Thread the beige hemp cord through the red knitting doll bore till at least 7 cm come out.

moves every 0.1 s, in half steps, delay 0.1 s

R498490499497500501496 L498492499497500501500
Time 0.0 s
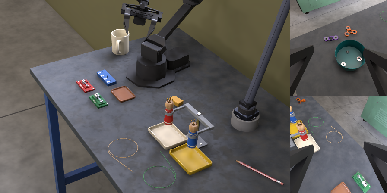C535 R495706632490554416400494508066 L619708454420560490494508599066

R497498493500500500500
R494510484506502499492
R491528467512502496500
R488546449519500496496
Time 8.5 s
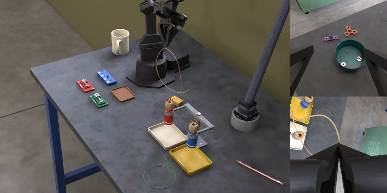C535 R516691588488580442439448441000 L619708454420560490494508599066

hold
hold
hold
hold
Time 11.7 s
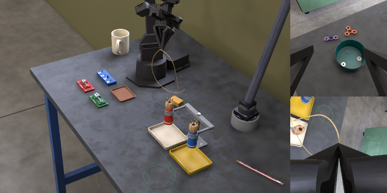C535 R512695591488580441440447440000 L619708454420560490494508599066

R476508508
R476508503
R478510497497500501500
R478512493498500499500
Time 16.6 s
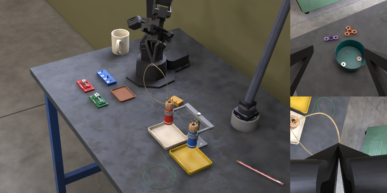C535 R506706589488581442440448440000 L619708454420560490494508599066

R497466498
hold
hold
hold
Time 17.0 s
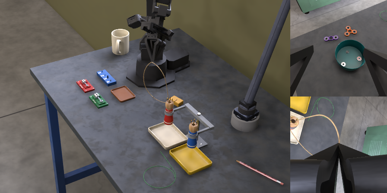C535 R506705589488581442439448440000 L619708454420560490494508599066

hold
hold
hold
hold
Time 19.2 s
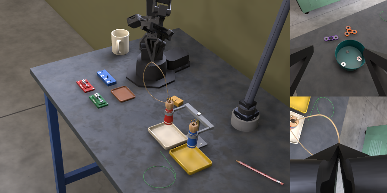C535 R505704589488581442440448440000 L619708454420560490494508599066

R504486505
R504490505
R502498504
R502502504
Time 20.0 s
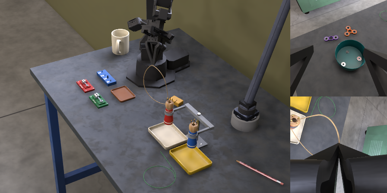C535 R506708589488581442440448440000 L619708454420560490494508599066

hold
R501486503
hold
R499486502492498502500
R499486502491496503500
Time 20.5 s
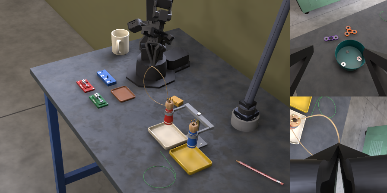C535 R506709589488581442440448440000 L619708454420560490494508599066

R502492501484490506500
R503500502478484507500
R506508502472480510500
R506512502469478511500
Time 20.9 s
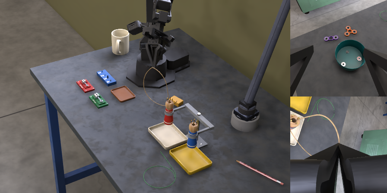C535 R506710589489577437445443440000 L619708454420560490494508599066

R502518501468476512500
R500522500472476513500
R498532496479478513500
R499540490485480512500
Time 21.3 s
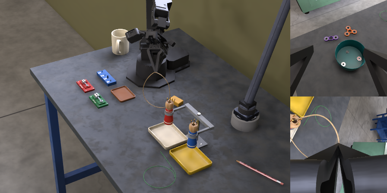C535 R508716588494567426457431441000 L619708454420560490494508599066

R499540487491480513500
R500540486496482514500
R504540486500484514500
R512536486503486517500
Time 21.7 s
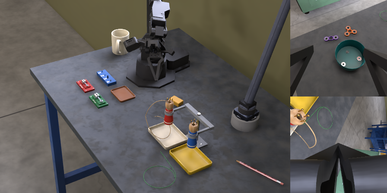C535 R508723587498564423469427439000 L619708454420560490494508599066

R520526484507490519500
R529518481509494523500
R538512482512498525500
R540504479511502527500
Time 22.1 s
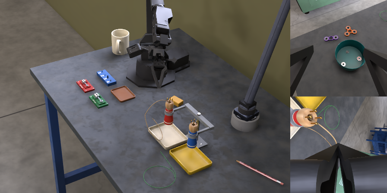C535 R510730585494568427478428434000 L619708454420560490494508599066

R540498483511504527500
R535494487511506524500
R528488490507506519500
R520484492503506514500
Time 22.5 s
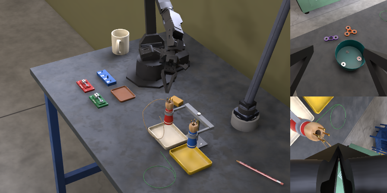C535 R516733584483573434485432428000 L619708454420560490494508599066

hold
R507482490
hold
hold
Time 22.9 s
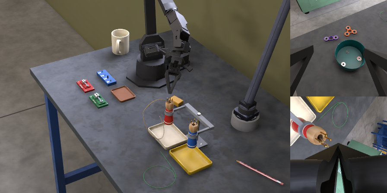C535 R518733584478574436487433427000 L619708454420560490494508599066

hold
R498472492496494495510
R493464493497488491512
R478454493501478481500
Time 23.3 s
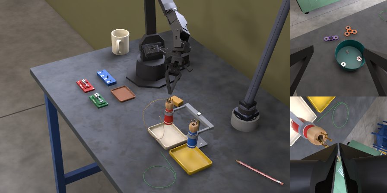C535 R518733584479575437489434425007 L619708454420560490494508599066

R464446493503472473509
R457450493508468467500
R455460492511466462508
R460464492513464458500
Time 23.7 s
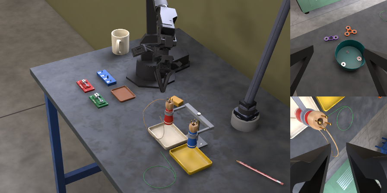C535 R513731585498582442496442418024 L619708454420560490494508599066

R465468491513462458504
R465474491513462458500
R467476492511462462500
R468478493509468468500
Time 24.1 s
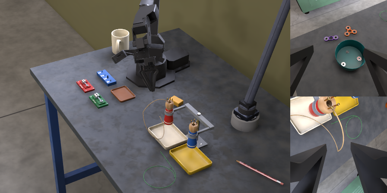C535 R506730585527585454504452413032 L619708454420560490494508599066

R476478493506476477500
R486478493502486487500
hold
hold
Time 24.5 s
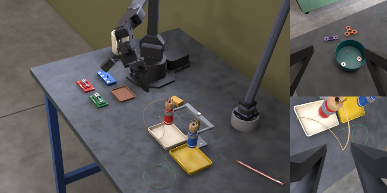C535 R503729585543583464509456411032 L619708454420560490494508599066

hold
R493486488496504495500
R489492483499508487497
R482500473501514477500
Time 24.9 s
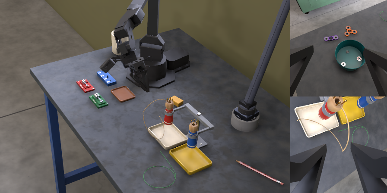C535 R503729585544582465509457410032 L619708454420560490494508599066

R477508466505520467500
R476512460508524460500
R477516458509524458500
R487520462508520462500
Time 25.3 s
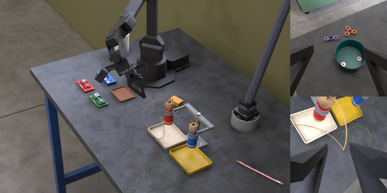C535 R500733581555576464493462408029 L619708454420560490494508599066

R498522467504516472500
R512520472502510482500
R518518476
R521518480498502496500
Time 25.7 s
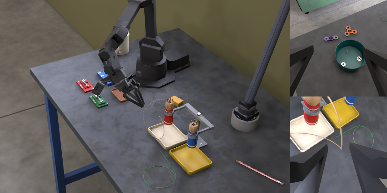C535 R500738577562569463480468407029 L619708454420560490494508599066

R521514487
R514506490
hold
R505494496
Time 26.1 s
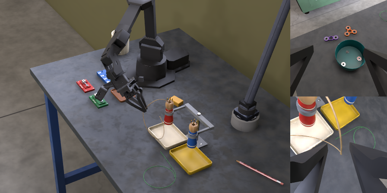C535 R502741575563568462479468408029 L619708454420560490494508599066

R505492496497498501471
hold
hold
hold
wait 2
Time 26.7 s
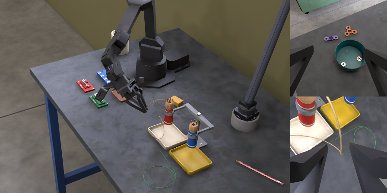C535 R502742575563568463479469407029 L619708454420560490494508599066

hold
hold
hold
hold
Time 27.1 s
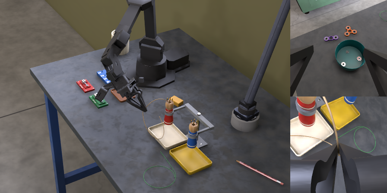C535 R502742575563568463479469407000 L619708454420560490494508599066

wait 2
R507480500494498506500
R508468503488498514500
R513456506483500525500
R516442508477500535500
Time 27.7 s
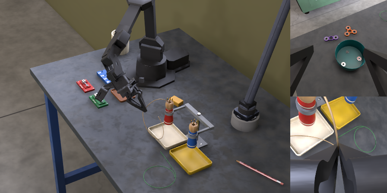C535 R502742575562569463480468407000 L619708454420560490494508599066

R518440509475500541500
R517440511473498547500
R515440510474498550500
R517442511474498550500
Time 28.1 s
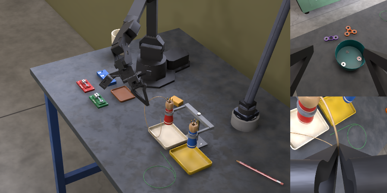C535 R504736576548576456488456411000 L619708454420560490494508599066

R517450511474500550500
R517458511474502550500
R517464511476502551500
R517468511477502552500
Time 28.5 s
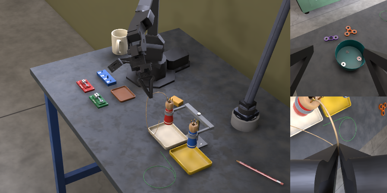C535 R506731578527580447501445417000 L619708454420560490494508599066

R517470511477502552500
R515470510478500550500
R512470508480500542500
R508472506483498532500
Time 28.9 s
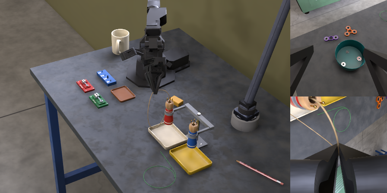C535 R509729580504580440514440422000 L619708454420560490494508599066

hold
hold
R500478500
hold
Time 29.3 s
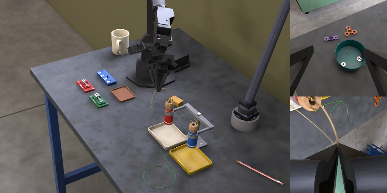C535 R510728580494577436523439424000 L619708454420560490494508599066

hold
R503480499
R504482501492500502500
R507486500492500504500
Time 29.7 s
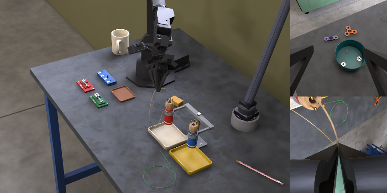C535 R510728580494577436524439424000 L619708454420560490494508599066

R512494501492500509500
R514500500489500512500
R519510501489498517500
R522518503489498519500
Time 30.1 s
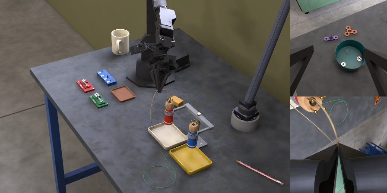C535 R510729580490575435525438425000 L619708454420560490494508599066

R523520506493498522500
R523520506494498520500
R518514505496498517500
R512508503497498512500
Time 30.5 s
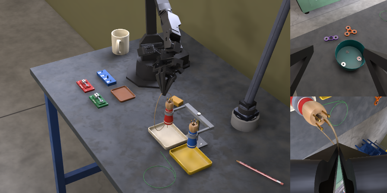C535 R513733581483571432530438428000 L619708454420560490494508599066

R507502500497498508500
R504498501
R503496499
hold
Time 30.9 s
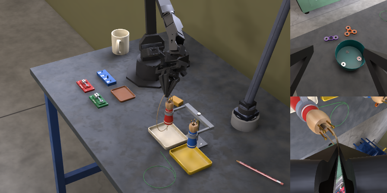C535 R515735582480570431534439428000 L619708454420560490494508599066

hold
hold
R506482499496498499514
R506472499493498500521
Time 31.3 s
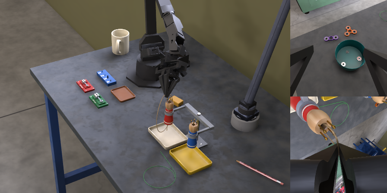C535 R515735582480570431534439428000 L619708454420560490494508599066

R501466498492500497500
R497460501491502492513
R490452508492506483500
R483446518493510474500
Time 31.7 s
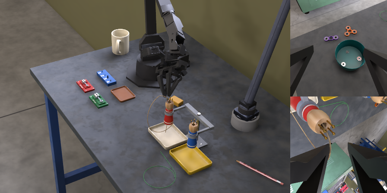C535 R515734582480570431533439428025 L619708454420560490494508599066

R477452528496514463500
R476462537498518453503
R478472543498520446500
R482484545499522440500
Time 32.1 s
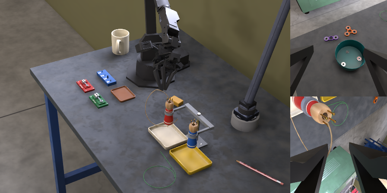C535 R512730586488573433519436426028 L619708454420560490494508599066

R486490546499522437500
R489494545497524436504
R489494545498526434500
R490494544498526434500
